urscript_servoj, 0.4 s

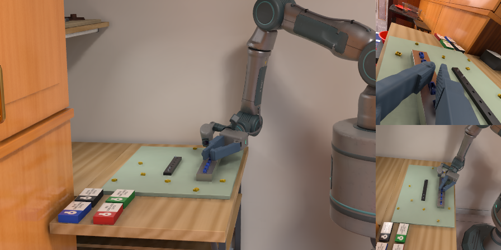R joints 20 66 104 77 80 5, 534 73 61, 14 97 -21, 99 -13 10, 8. Torso joints 222. Base. Camera -243 1725 536, 44 -87 -21, -89 -45 -1
servoj([0.3423, 1.1516, 1.8065, 1.3420, 1.3959, 0.0789])
rq_move(232)
set_torso([0.222])
set_base([0.000, 0.000, 0.0000])

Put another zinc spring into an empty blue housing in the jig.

servoj([0.2975, 1.1245, 1.7784, 1.3756, 1.3984, 0.1360])
rq_move(230)
set_base([0.000, 0.000, -0.0001])
